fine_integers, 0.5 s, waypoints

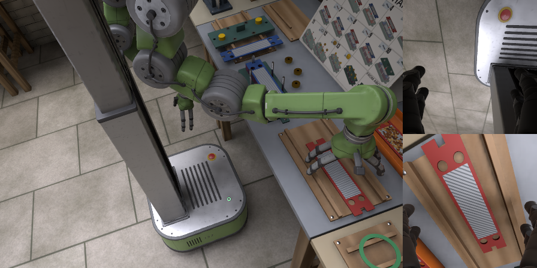R 401 -433 846, 1 3 -100, -92 39 0, 126, tips 19 -86 140, 18 85 140, -18 85 140, -18 -85 139. L 66 214 526, -24 12 -96, -2 -99 -12, 126, tips 18 74 147, 18 -74 147, -18 -74 147, -18 74 147. Base. Camera 21 -769 1601, 7 62 -78, 94 -30 -15
40073,-43268,84571,-17136,25965,317,12610,1865,-8572,13971,1842,8513,14021,-1842,8519,13968,-1842,-8539,13941,6641,21426,52560,-29922,0,3733,12610,1842,7400,14657,1842,-7406,14655,-1842,-7405,14655,-1842,7407,14654,0,0,0

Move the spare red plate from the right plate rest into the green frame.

39938,-43246,84593,-22098,22400,6,12609,1867,-8563,13977,1842,8547,14003,-1842,8525,13960,-1842,-8544,13935,6631,21434,52557,-29918,0,3739,12610,1842,7400,14658,1842,-7408,14654,-1842,-7408,14654,-1842,7407,14654,9,-3,0
